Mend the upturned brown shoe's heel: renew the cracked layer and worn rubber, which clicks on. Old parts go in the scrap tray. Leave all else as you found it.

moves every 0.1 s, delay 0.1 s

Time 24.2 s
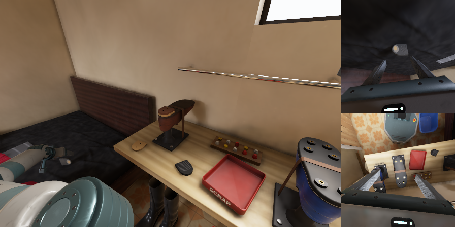C526 R592512304500600500441500581128e577466224 L324665429478571567405500468088e372589310 E554526

L500499500
hold
L501499500
hold
hold
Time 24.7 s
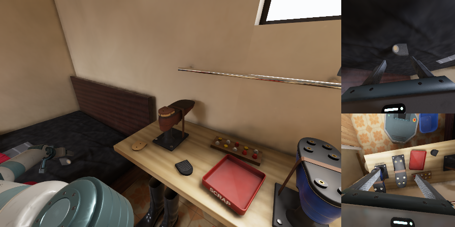C526 R592512304500600500441500581128e577466224 L324665430478571567405500468088e372589311 E554526

hold
L497507501
L494516503499500500500
L491524505
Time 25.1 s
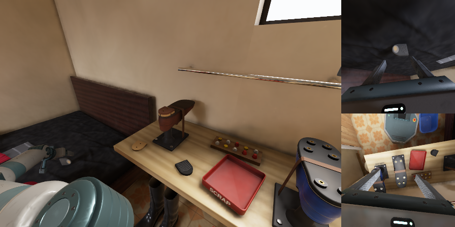C526 R592512304500600500441500581128e577466224 L324666430478571567405500468088e372590311 E554526

L490526505
L492525505499499500500
L494523506
L496519506
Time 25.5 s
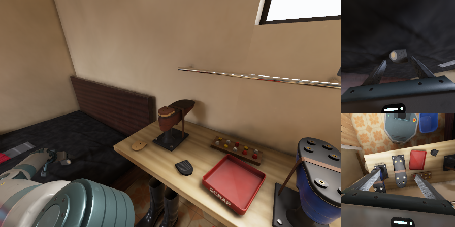C526 R592512304500600500441500581128e577466224 L321676432478572566405500468088e378598319 E554526

L497516505
L499509503500500500500
L500504500
hold
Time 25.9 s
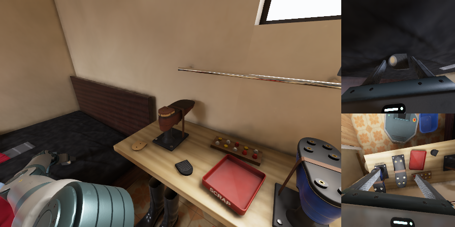C526 R592512304500600500441500581128e577466223 L320681434478572566405500468088e385603327 E554526

L500498498500500500460
L500498499500500500460
L500498499500500500460
L501498499500500500490
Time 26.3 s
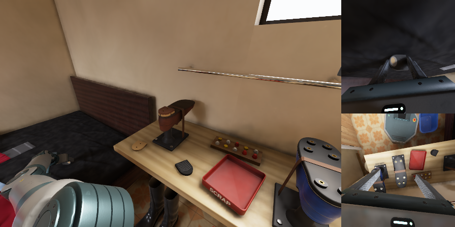C526 R592511304500600500441500581128e577466223 L320682434478572566405500468062e385603328 E554526

L501496499500500500490
L502485498500500500490
L504471498500500500490
L506459497
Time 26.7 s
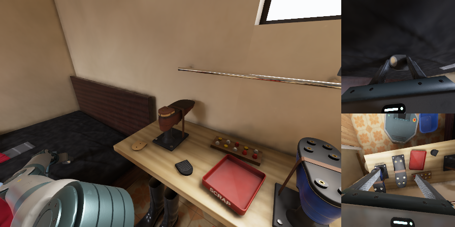C526 R592512304500600500441500581128e577466223 L320679434478572566405500468062e384602327 E554526

L508454496
L507456496e479465479
L506463497
L504477499
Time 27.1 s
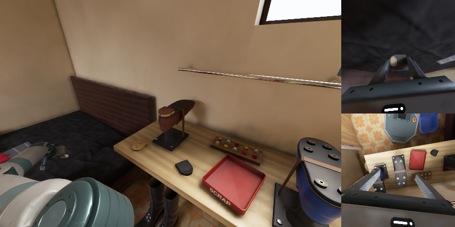C526 R592512304500600500441500581128e577466224 L322664433478572565405500468062e375591317 E554526

L502489499
hold
hold
hold
L501482499
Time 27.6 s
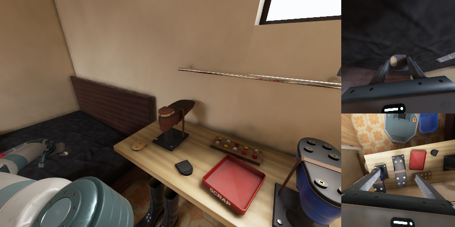C526 R592512304500600500441500581128e577466224 L323660433478572566405500468062e373586315 E554526

L503465498
L508448495499501500500
L515441491498502499500
L524441488496503498500
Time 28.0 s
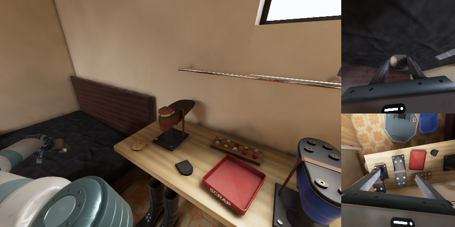C526 R592512304500600500441500581128e577466223 L324651433478572565405500468062e370579312 E554526

L532443485495504498500
L537447482493505498500
L541449480493505498500
L542451478492506497500
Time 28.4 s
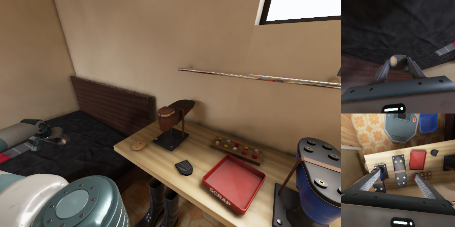C526 R592512304500600500441500581128e577466224 L334631428482577562404500472062e366563305 E554526

L543452478492506497500
L543452478492506497500
L544452479492505498500
L543451478492505498500
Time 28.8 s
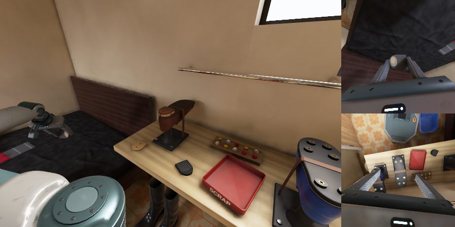C526 R592512304500600500441500581128e577466224 L349614421488583555402500478062e365548299 E554526

L543452478492506498500
L544452478492506498500
L545454477492506498500
L548456477492507498500
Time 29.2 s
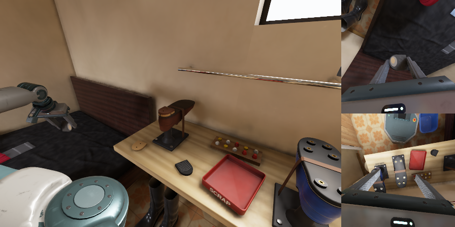C526 R592512305500600500441500581128e577466224 L364597413492588547401499484062e367535296 E554526

L549458476491507498500
L551460476491507498500
L552462475492508498500e504492506
L554465475492508498500e498512512
